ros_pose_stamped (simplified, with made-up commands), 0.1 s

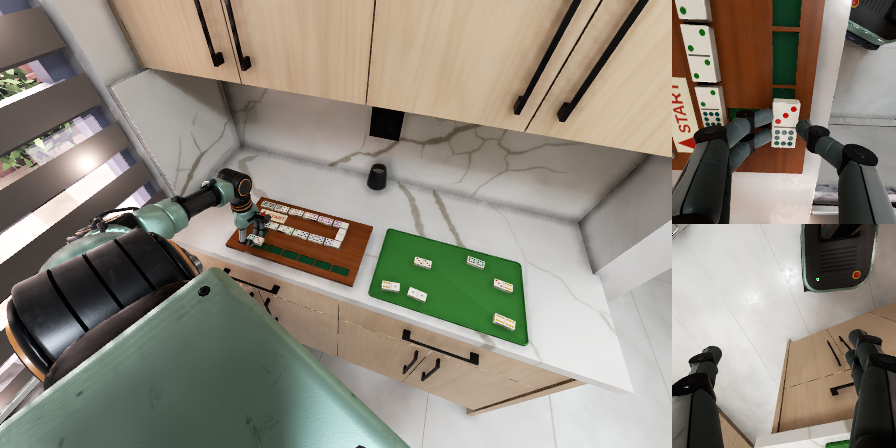R 226 -269 120, 0 -10 -99, 5 99 -10, 126, tips 0 -75 146, 12 74 147, -12 74 147. L 356 614 62, 0 -1 -100, -94 -34 0, 23, tips 0 21 146, 12 -18 147, -12 -19 146. Base. Head 40 50. Camera 107 56 783, 50 41 -76, 64 -76 0
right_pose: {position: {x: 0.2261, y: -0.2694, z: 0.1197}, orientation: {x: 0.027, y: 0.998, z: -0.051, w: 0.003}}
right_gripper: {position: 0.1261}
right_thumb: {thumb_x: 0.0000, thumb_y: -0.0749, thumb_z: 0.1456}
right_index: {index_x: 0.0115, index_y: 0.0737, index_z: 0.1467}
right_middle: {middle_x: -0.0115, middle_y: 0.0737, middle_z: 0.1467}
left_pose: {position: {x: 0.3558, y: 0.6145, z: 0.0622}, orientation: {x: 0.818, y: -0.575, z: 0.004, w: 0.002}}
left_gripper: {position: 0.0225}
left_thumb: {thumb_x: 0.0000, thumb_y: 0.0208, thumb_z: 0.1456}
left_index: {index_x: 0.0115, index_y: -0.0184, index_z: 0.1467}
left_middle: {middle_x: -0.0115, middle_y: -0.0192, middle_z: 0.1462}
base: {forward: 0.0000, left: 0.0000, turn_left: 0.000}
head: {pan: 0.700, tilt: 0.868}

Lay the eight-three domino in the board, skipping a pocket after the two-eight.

right_pose: {position: {x: 0.2275, y: -0.2711, z: 0.1187}, orientation: {x: 0.027, y: 0.998, z: -0.050, w: 0.001}}
right_index: {index_x: 0.0115, index_y: 0.0736, index_z: 0.1468}
right_middle: {middle_x: -0.0115, middle_y: 0.0736, middle_z: 0.1468}
left_pose: {position: {x: 0.3573, y: 0.6129, z: 0.0629}, orientation: {x: 0.818, y: -0.575, z: 0.002, w: 0.002}}
left_gripper: {position: 0.0077}
left_thumb: {thumb_x: 0.0000, thumb_y: 0.0124, thumb_z: 0.1429}
left_index: {index_x: 0.0115, index_y: -0.0101, index_z: 0.1439}
left_middle: {middle_x: -0.0115, middle_y: -0.0154, middle_z: 0.1452}
base: {forward: 0.0001, left: -0.0002, turn_left: -0.001}
head: {pan: 0.697, tilt: 0.868}
